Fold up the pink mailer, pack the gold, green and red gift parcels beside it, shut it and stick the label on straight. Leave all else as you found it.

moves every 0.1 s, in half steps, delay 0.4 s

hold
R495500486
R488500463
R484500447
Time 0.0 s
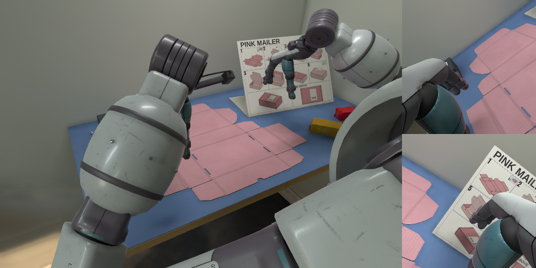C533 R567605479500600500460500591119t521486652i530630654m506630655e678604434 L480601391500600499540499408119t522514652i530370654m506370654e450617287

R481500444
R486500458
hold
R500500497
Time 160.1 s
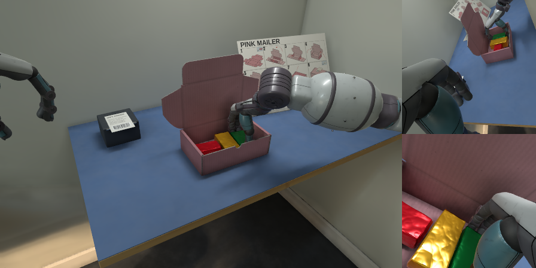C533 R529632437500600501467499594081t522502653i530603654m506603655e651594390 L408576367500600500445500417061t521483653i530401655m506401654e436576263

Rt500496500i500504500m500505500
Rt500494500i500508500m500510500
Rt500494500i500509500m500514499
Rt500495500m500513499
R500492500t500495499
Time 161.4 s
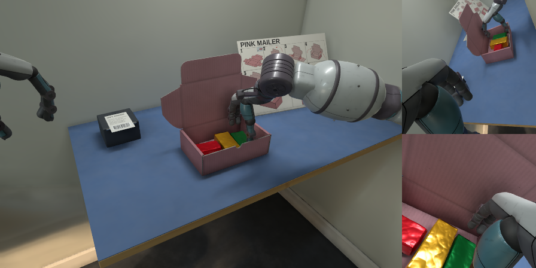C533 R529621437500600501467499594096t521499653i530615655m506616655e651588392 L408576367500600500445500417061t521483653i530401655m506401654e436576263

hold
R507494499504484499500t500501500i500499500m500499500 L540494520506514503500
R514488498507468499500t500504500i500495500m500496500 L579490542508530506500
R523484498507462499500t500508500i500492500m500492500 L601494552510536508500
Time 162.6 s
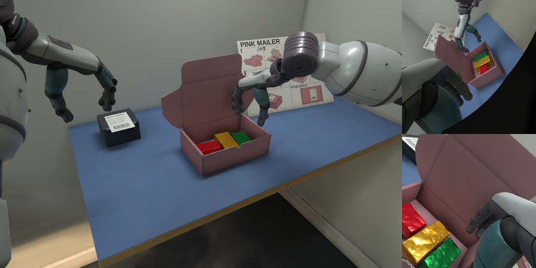C533 R534609436500600508433494574068t522513653i530602655m506602655e663582392 L436577382495599514418504443061t521483653i530401655m506401654e442583274

R518486502506462500500t500502500i500499500m500499500 L583544544511536506500
R520486504507462499500i500501500 L580550544511536506500
R521486502507462499500 L574552540511534506500
R520486504506462500500e523486495 L547536525508520503500
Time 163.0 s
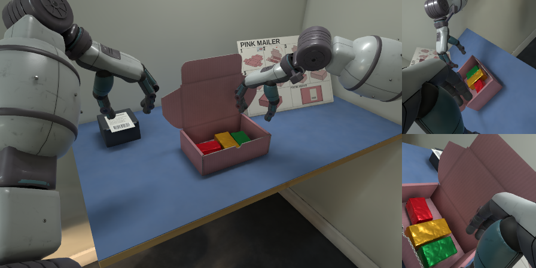C533 R539606436498599514413491548064t522515653i530599655m506600655e673579390 L458584394496597525404503471061t521483653i530401655m506401654e450589285

R520486504504462499500
R518484502507462499500
R520486504507462499500
R522488507507464499500
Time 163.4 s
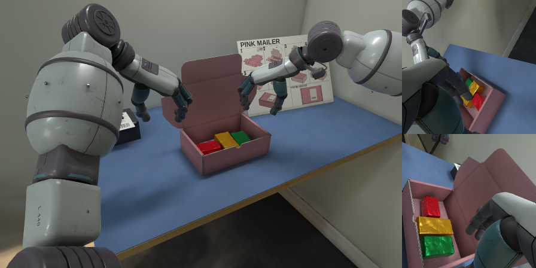C533 R542603437494598518404490525063t522516653i530599655m506599655e677578389 L473593402498594533400500494061t521483653i530401655m506401654e455593291

R522488507506464497500
R521488505506462497500
R520488507507462499500
R518488508507462499500
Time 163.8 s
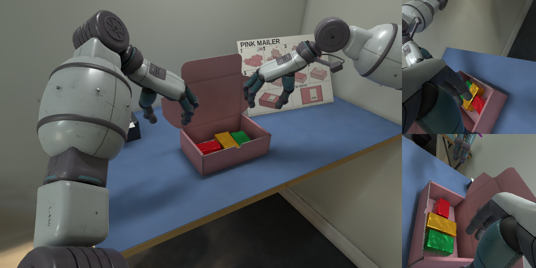C533 R547599438488597522401490492063t522516653i530599655m506599655e680576389 L475595403499594535400500496061t521483653i530401655m506401654e456594292

R519488509507462496500
R519490509507462496500e481488509
R519490509507462499500e485486508
R521490511507462499500e481488509
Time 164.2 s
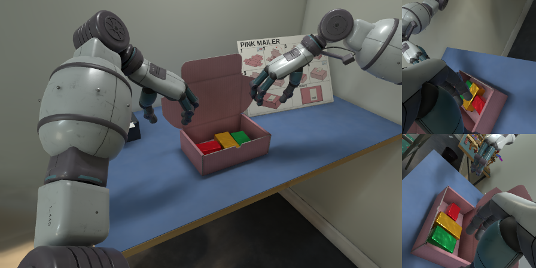C533 R551597439483596523406491468063t522516653i530599655m506599655e679576389 L475595403499594534400500496061t521483653i530401655m506401654e456594292

R522492512507464496500
R524496521507466496500
R526498525506470497500
R518500516503482497500
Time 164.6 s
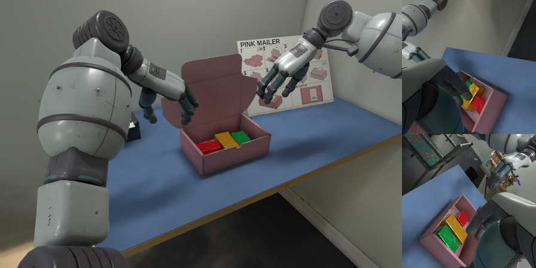C533 R555595441478595523419495442063t522516653i530599655m506599655e676575390 L475595403499594534400500496061t521483653i530401655m506401654e456594292

R507500507501494499500
hold
hold
R499502499
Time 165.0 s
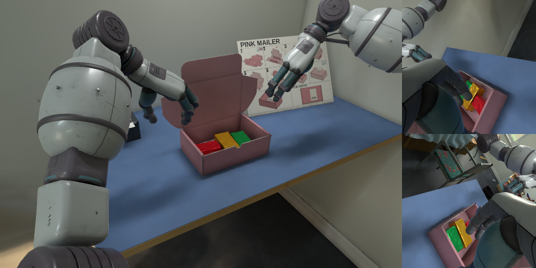C533 R560593445473594521436499423063t522516653i530599655m506599655e672573392 L475595403499594534400500496061t521483653i530401655m506401654e456594292

Re489518499
Re479538498
Re473544497
Re469546496
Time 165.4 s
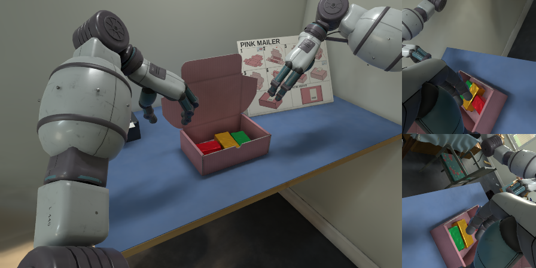C533 R560593446472594521438500421063t522516653i530599655m506599655e671573392 L475595403499594534400500496061t521483653i530401655m506401654e456594292

Re465548494
Re462548494
Re459546494
Re462538494
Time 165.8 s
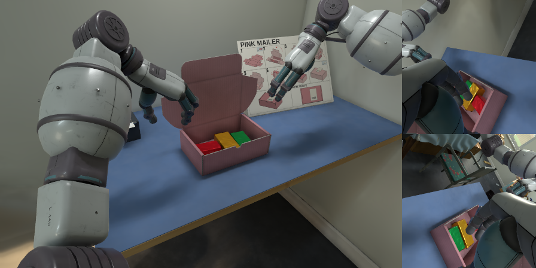C533 R560594446472594521438499421063t522516653i530599655m506599655e666582391 L475595403499594534400500496061t521483653i530401655m506401654e456594292

hold
hold
hold
hold
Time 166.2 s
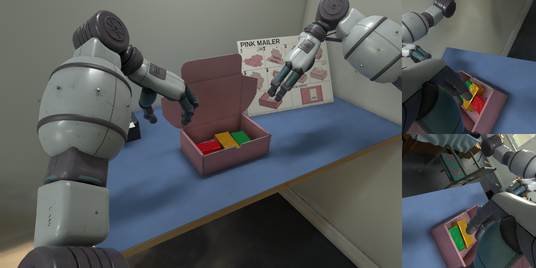C533 R560594446472594521438499421063t522516653i530599655m506599655e660590390 L475595403499594534400500496061t521483653i530401655m506401654e456594292

hold
R491502511504488507500 L496502517510512499500
R485504522509478516500 L494504532520522498500
R479506530512474519500 L491504543521526497500
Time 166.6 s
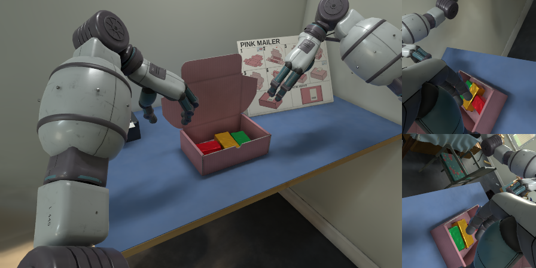C533 R560594446473594521438500422063t522516653i530599655m506599655e657592389 L475595403499594534400500496061t521483653i530401655m506401654e456594292

R474506537512474519500 L486506547520526498500
R465504551509476516500 L482504560517524498500
R455506560506478513500 L477506572514522498500
R448504558504480510500 L483504577511520498500
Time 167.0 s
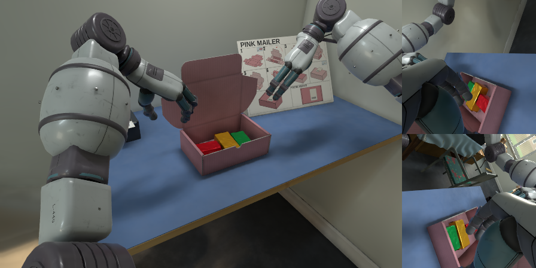C533 R558594449463591522447499415063t522516653i530599655m506599655e655592390 L475595408504590543400501507061t521483653i530401655m506401654e457594293

R445506547504484507500 L496506573508518500500
R437502514504490504500 L528502561
R433498485 L552498545503502503500
R454496482 L541496525
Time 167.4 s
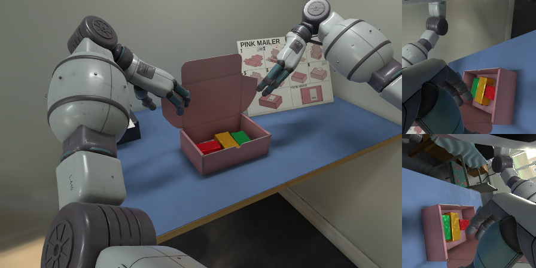C533 R549595460449584518463498407063t522516653i530599655m506599655e644588392 L471596422515584552403502525061t521483653i530401655m506401654e463588304

R485498492501502499500 L515496508
Rt500501500
hold
hold
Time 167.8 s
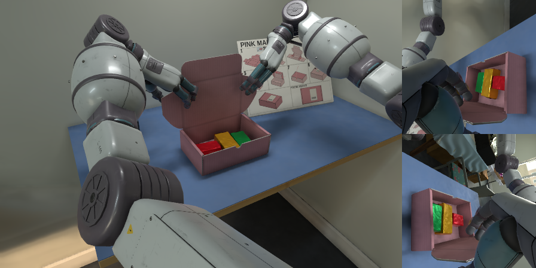C533 R536595462445582516470498405063t522516653i530599655m506599655e629581393 L478596434519583553405502532061t521483653i530401655m506401654e472579316

hold
R500500492500516500500t499503500i500497500m500496500 L505500493500484500500t500496500i500503500m500503500
R502500485501532499500t499507500i500493500m500493500 L511500488500468500500t500493500i500507500m500507500e470552455
R504500480500538500500t500510500i500490500m500490500 L513500485500462500500t500490500i500510500m500510500
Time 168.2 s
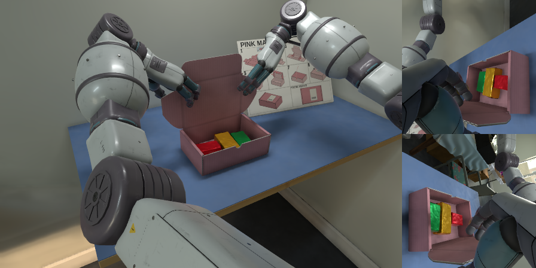C533 R535595461446583516469498405063t522516653i530599655m506599655e628581393 L478596434518583553405501531061t521483653i530401655m506401654e472579317

R502496482500538500500t500499500i500489500m500489500 L515496487501462499500t500489500i500511500m500511500
R501500483500538500500i500489500m500489500 L515498489501462499500t500502500i500511500m500498500
R498500483501536501500t501502500i500501500m500501500 L515500492501462499500t501493499i500504499m500503499
R498500483501538501500t501511499i500501499m500502499 L516500491501462499500t502482496i500508498m500505498
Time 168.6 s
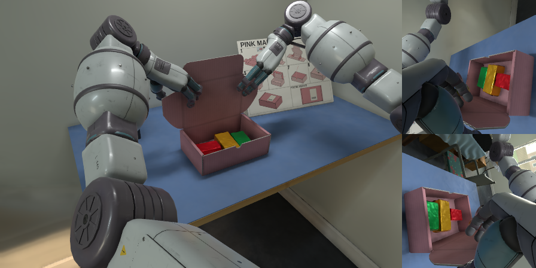C533 R535595460450583525455499411054t521520653i530595655m506594655e633587392 L479596433509583555401500516052t521478653i530406655m506405654e469585312

R497500481500538500500t502517498i500498499m500501498 L517500492500462500500t504471492i500512495m500510497
R494500481500538500500i500495499m500499499 L519500494500462500500t503476493i500511496
R491500481500538500500t501513498i500493499m500495499e529518490 L520500495501462499500t502479494i500511497m500512498
R490500482501538501500t501510498i500494499m500494499 L520498498501462499500
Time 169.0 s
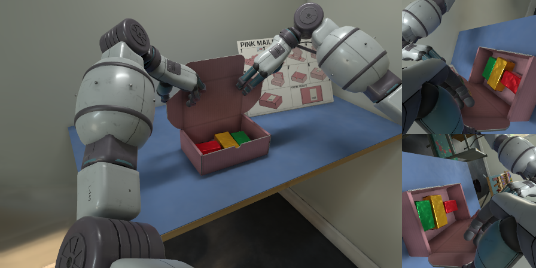C533 R536595457459583538432500427047t520520653i530587655m506587655e643596389 L482596431494583555401500488041t520474653i530417654m506408654e465595303

R488500484501538501500t501509498i500495499 L520496498500462500500t501488497i500506500m500507500
R489500485500538500500t502509499i500496500m500496500 L518498499500462500500t501492498m500505500
R491500487500538500500i500497500m500496500 L516500499501462501500t501497500i500501501m499502501
R492500488500538500500t502508499i500497500 L513500499501464501500t500500501i500499501m499500502
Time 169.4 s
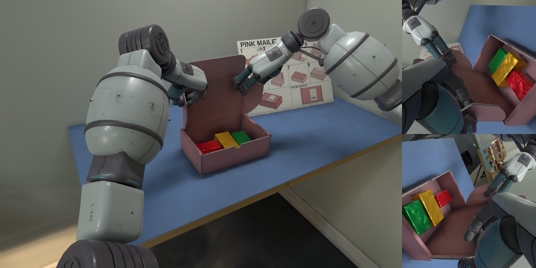C533 R535595453472583548414500449030t521533652i530581653m506585653e649601387 L485596429478583551408500461005t523451648i530431650m507420652e464601298

R493500490500534500500t502508498i500496499m500496500 L513498499500466500500t501502501i500498501
R495498494501522499500t501506499i500498500 L508498500500478500500t500503502i500497502m500501501
Rt501503500i500500501 Lt500503501m500501500
Rt500500501i500502501m500499501 Lt500503501i500497501
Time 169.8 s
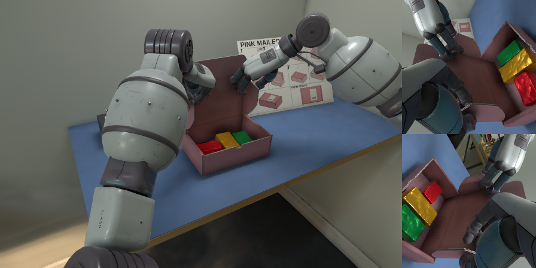C533 R534595451486583554403500475020t521538652i530576653m506580653e651603386 L487596429465583543423500437003t522451650i530431651m506425652e465603297

R499500499500500500500t500499501i500502501 Li500499501
Lm500500501
Rt501497501i500506501m499504501 Li500499501
Rt501496501i500506501m499505501 Lt501500500
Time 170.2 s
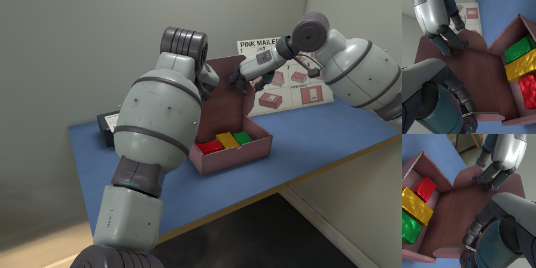C533 R534595450494583556401501488015t521540652i529574653m506577653e650604385 L488596428459583538432500427010t521457652i530428653m506426654e466604298

Rt501496500 Lm500499500
Rt501502500i500498500m500498500 Lt501498500i500501500
R500500503500496500500i500495500m500495500 L500500500500502500500t502493499i500503499m500501499
R498500504500494500500t501503500i500495500 L499500501500504500500t502487497i500507498m500504499
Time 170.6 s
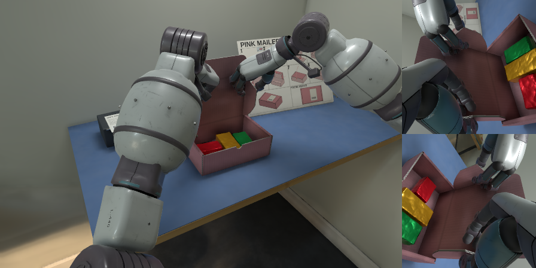C533 R534595450494583556401500488025t520534654i530580654m506579654e650604385 L488596428459583538431500427013t520460653i530426654m506426654e466604298

R500500506500494500500i500495500m500495500 L498502504500506500500t503482494i499510496m500506498
R498502504500494500500i500495500m500495500 L498502504500506500500t503482494i499510496m500505498
R498502504500494500500i500495500m500495500 L498500504500506500500t502484494i500508496m500505497
R498500504500494500500i500495500m500495500 L497500503500506500500t502488496i500506498m500504498
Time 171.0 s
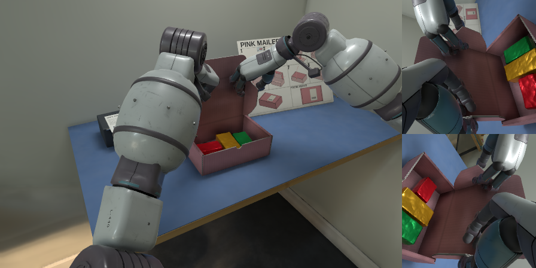C533 R533595450492583556401501486022t521533654i529577655m506575654e650604385 L488596428460583539430500428008t521456652i530430654m506427654e466604297

R500500503i500494500m500495500 Lt501491497i500505499
Ri500494500m500495500 Lm501504499
Rt501505499i500499500m500500499 Lt501490497i500506498
Rt501515496i500495497m500498498 Lm500505499
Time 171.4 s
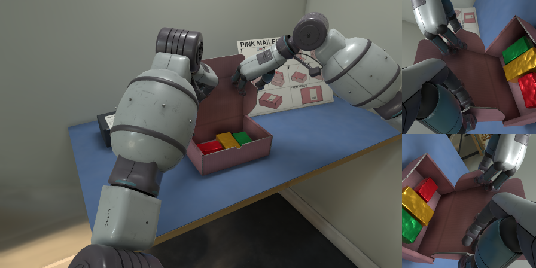C533 R533595451490583555402501481017t521533654i529571655m506569654e650604385 L488596429462583541427500432000t521451651i530433652m506429653e466604298

Rt502524493i500490494m501496497
Rt503527491i500486494m501493497 Lt502486495i499507497m500505498
Rt502520493i500491496 Lt502483493i499509496m501506497
Ri499490496m500494497 Lt503481493i500510496m501507497
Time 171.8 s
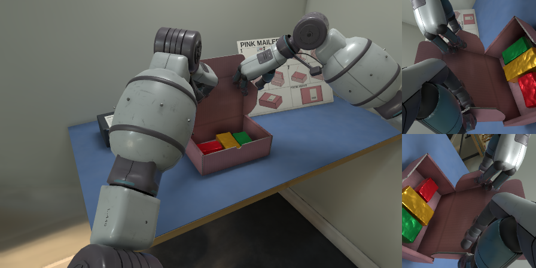C533 R533595451490583555402501481009t521536653i529566654m506566653e650604385 L488596429462583541427500432000t521452651i530434653m506429653e466604298

R499502493501502501500t502520493i499490496m500493497 L503504497501500501500t502485495i500508497m500505498
R500512467514508506500i499489496 L519514480514498506500t502488496i500506498
R506524444525512513500t502521493m500493497 L533528459525498513500t502486495i499508497
R513536434532508514500 L535538446532498514500t502483494i500510496m500505498
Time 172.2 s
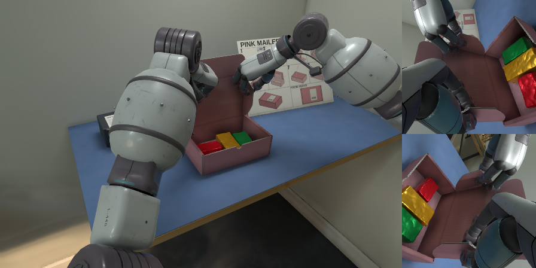C533 R533595451490583555402501481000t522544651i530561652m506564653e650604385 L488596429462583541427500432000t521451651i529434652m506430653e466604298

R518546440535504517500i499488494m500496498 L529546449535500517500t502482493i500512495
R520556447535500517500 L525556453535500517500t502481493i500514495m501504499
R519562453536500516500 L522562456535500517500
R515568460536500516500 L519568464536502516500i499514494
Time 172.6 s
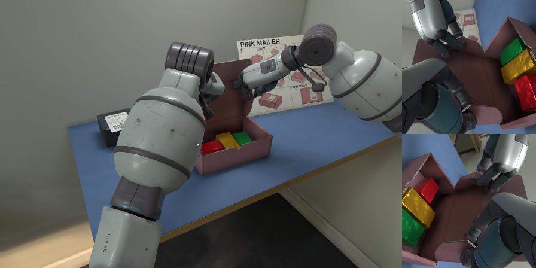C533 R534598444488575565401496487000t522544652i530562653m506561652e656610382 L492599424457575550427504431000t521451651i529433653m506432653e465610291

R509566468532498514500 L514566474532502514500t502480492
R504544480518498508500i501486494m501498500 L509544486519500509500
hold
hold
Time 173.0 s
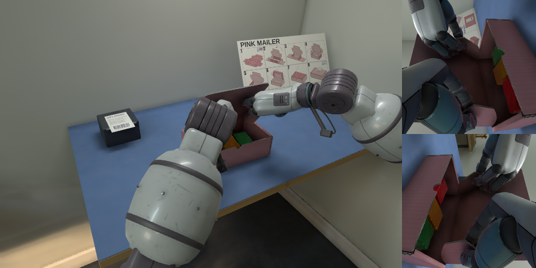C533 R539607434481553583402487486000t521544652i528562653m506561651e671625368 L497608415448554567427512433000t521452652i530434654m506433652e466627272

L501504501i500513494m500502499
Lt501490497i500506498m500501500
Rt504523492i498488494 Lt500501500i499500500m500501500
Li500499500m500499500
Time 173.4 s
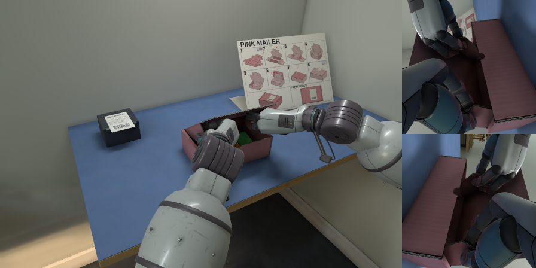C533 R540613431478542588403484483000t521543652i531561653m506561652e678633357 L498615412446542573425516435000t520452652i529434653m507434652e470637260

hold
Lt501499500i500499500m500498500
Lt501500499i500498500m500498500
Lt501504499i500493500m500493500
Lt502510500i500489501m500489501
